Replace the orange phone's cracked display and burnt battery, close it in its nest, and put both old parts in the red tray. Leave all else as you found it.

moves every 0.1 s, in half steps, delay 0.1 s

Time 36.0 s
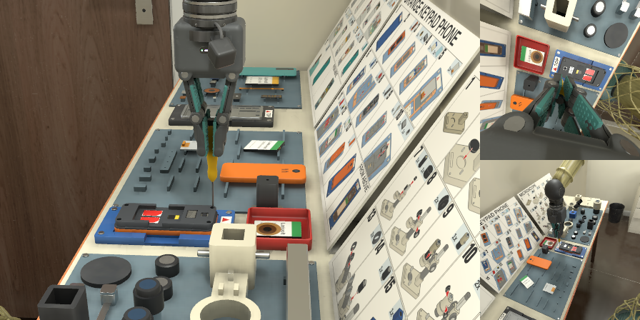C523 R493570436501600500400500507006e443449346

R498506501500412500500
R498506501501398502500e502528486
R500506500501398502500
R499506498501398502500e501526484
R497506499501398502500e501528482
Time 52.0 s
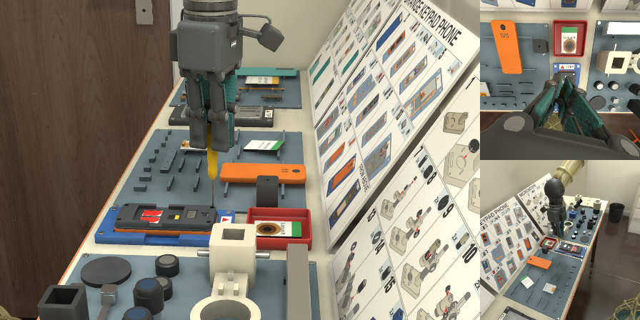C523 R493569436500600500458500409006e443453343

R500498500498604501500e501478517
R501498502498604501500e500474520
R498500501498604501500e499470522
R498500501497588499500e499476518
R498502501499548498500
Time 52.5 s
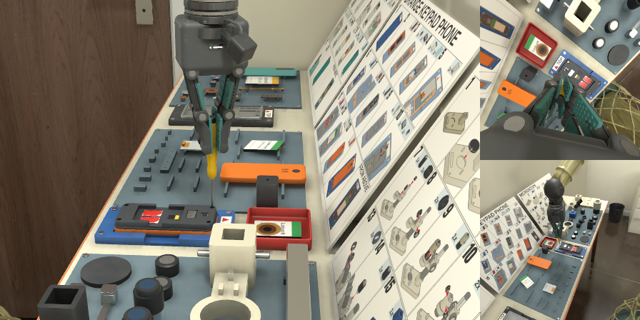C523 R493569436500600500401500485006e443447348

R500504500
R502506499
R500508500
hold
hold
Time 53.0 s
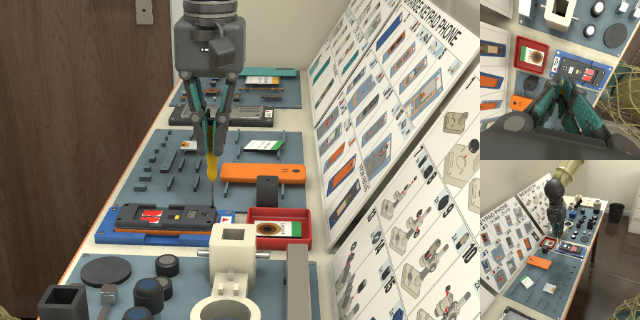C523 R493570436500600500400500507006e443445349

R500506500501500502500
hold
hold
hold
hold
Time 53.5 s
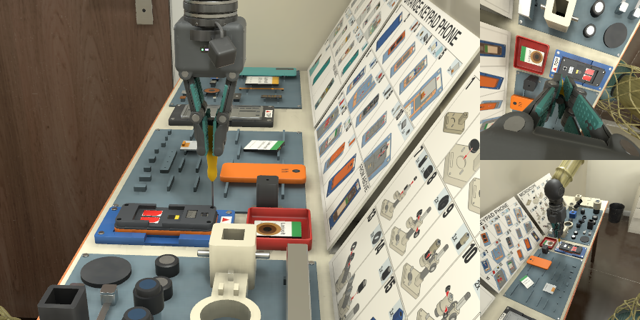C523 R493570436500600500400500507006e443445349

hold
hold
hold
R498506501500456500500e503516492
R498506501500410500500
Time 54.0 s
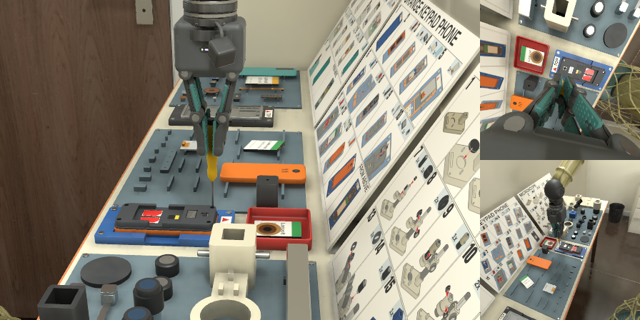C523 R493570436500600500400500507006e443445349

R500506500503394501500e502530479
R500506500503394501500e502536475
R500506500503396501500e502534479
R500506500501398502500e503532483
R500506500500396500500
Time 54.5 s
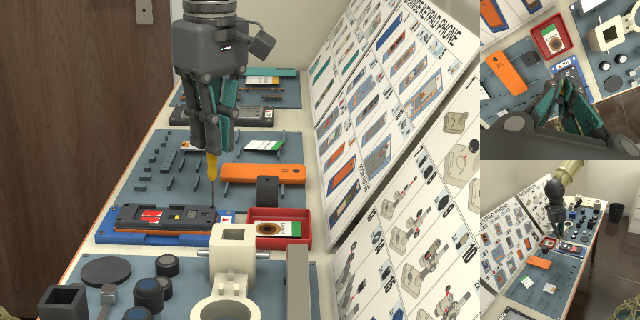C523 R493570436500600500434500425006e443452344

R500506500502396499500e500524487
R500506500502398499500
R500506500502400499500e501524488
R500506500500398500500e502526486
R500506500500398500500
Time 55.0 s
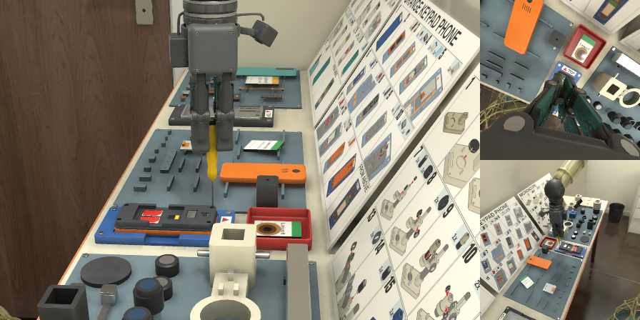C523 R493570436500600500524500403006e443458341

R500506500502398499500e500520491
R500506500502398499500e499524489
R500506500502398499500
R500506500502398499500e501520493
R501506502502398499500
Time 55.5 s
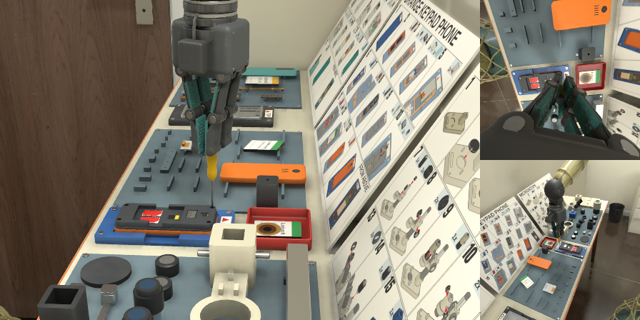C523 R493570436500600501593500464006e443462338

R501506502502398499500e501518493
R500506500502398499500e500522491
R500506500502400499500
R500506500502398499500e500518491
R500506500502398499500
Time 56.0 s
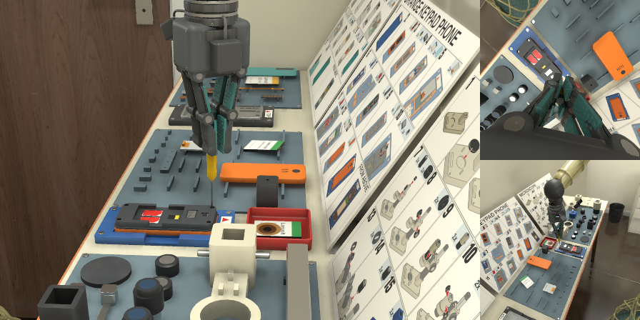C523 R493570436500600500584500555006e443466337

R500506500502398499500e498516492
R500506500502398499500
R500506500502398499500e499516494
R500506500502398499500
R500506500502398499500e502518495
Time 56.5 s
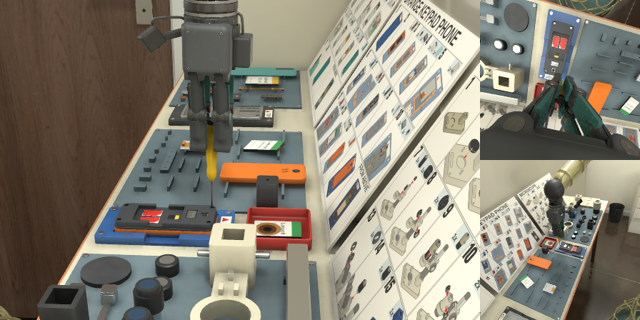C523 R493570436500600500503500600006e443470335

R500506500502398499500
R500506500503398501500e500516496
R500506500503414501500
R500506500502454499500
R500506500500486500500
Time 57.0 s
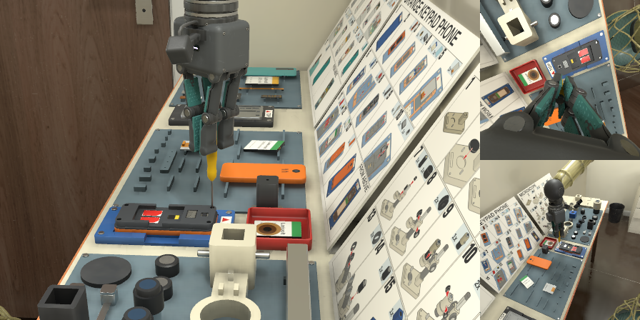C523 R493570436500600500423500564006e443472334

hold
hold
R498500501
R498494501500506500500
R501494502500542500500e499500498
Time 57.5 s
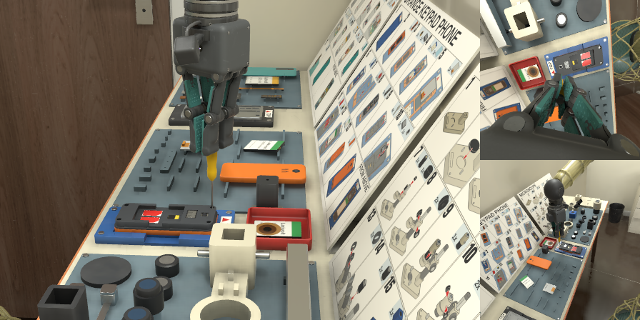C523 R493570436500600500419500559006e443472334

R501496502500580500500
R500498500498596501500e499490503
R500498500498600501500e500492504
R498500501497600499500
R499500503497600499500e502490504
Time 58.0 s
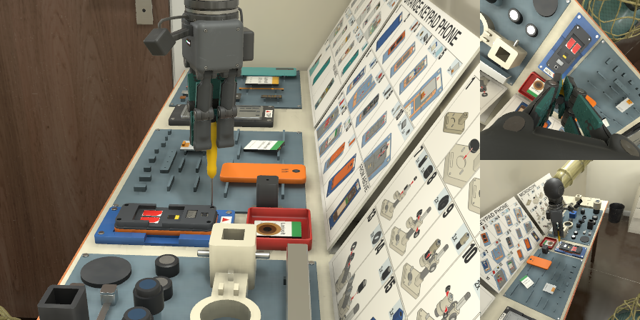C523 R493569436499600500476500597006e443470334

R501500502498600501500
R500500500498600501500e500488504
R500500500497600499500
R499498503497598499500e500488504
R501498502500598500500
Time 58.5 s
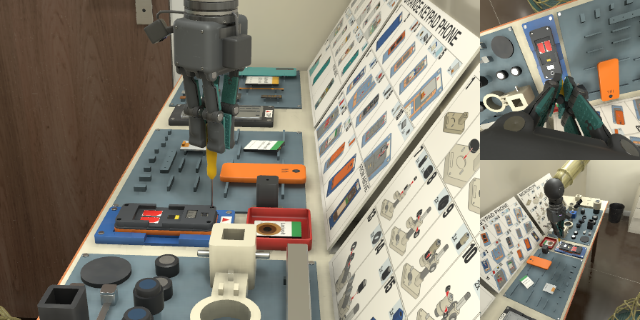C523 R493569436500600500566500575006e443466336

R500500500500600500500e498486505
R500500500498602501500e501486506
R500500500498600501500
R501500502498600501500e502484508
R501498502498600501500e501488506
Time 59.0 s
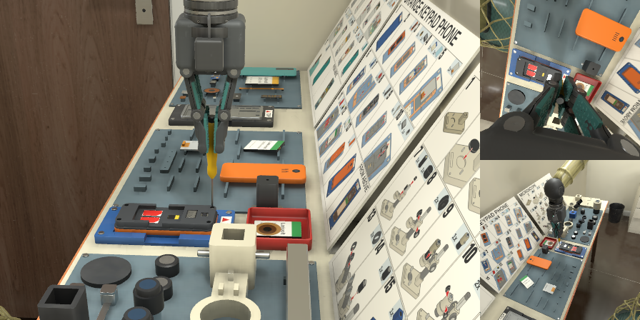C523 R493569436500600500600500490006e443463338

R500498500498600501500
R498500501498600501500e500482509
R498500501497600499500e500486509
R500498500497600499500
R500498500498600501500e501482511
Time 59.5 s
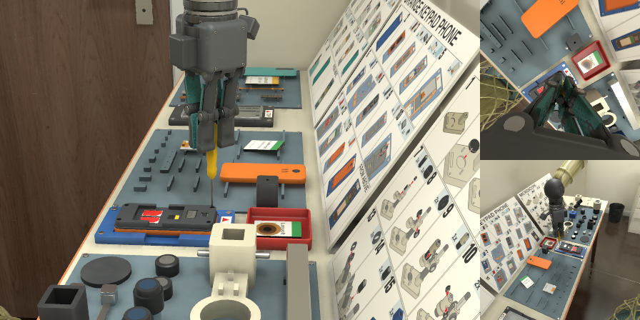C523 R493569436500600500549500413006e443458340

R498500501498600501500
R500500500500600500500e500478513
R500498500500600500500e499480512
R498498501498600501500e500480513
R500500500498602501500e501478517
